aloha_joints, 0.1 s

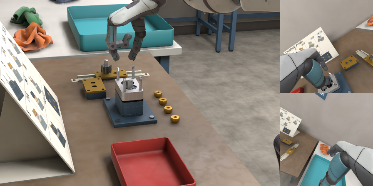R joints 30 106 -4 127 85 -58 42, 545 -429 445, 0 0 -100, 100 0 0, 119, tips 21 -14 152, 30 130 154, 6 130 155. L joints 87 44 -86 112 35 -77 80, 715 119 161, 5 0 -100, -99 -12 -4, 11, tips 21 -36 153, 23 -80 155, 9 -54 93. Torso joints 524. Camera 837 1342 585, -12 -91 -40, -99 13 1
[1.521, 0.772, -1.501, 1.948, 0.608, -1.340, 1.404, 0.09, 0.021, -0.036, 0.153, 0.023, -0.080, 0.155, 0.009, -0.054, 0.093, 0.516, 1.852, -0.071, 2.218, 1.477, -1.014, 0.726, 1.00, 0.021, -0.014, 0.152, 0.030, 0.130, 0.154, 0.006, 0.130, 0.155, 0.524]

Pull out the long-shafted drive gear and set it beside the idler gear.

[1.514, 0.855, -1.496, 1.972, 0.631, -1.294, 1.365, 0.10, 0.021, -0.036, 0.153, 0.023, -0.080, 0.155, 0.009, -0.055, 0.092, 0.511, 1.853, -0.068, 2.217, 1.476, -1.015, 0.726, 1.00, 0.021, -0.014, 0.152, 0.030, 0.130, 0.154, 0.006, 0.130, 0.155, 0.524]
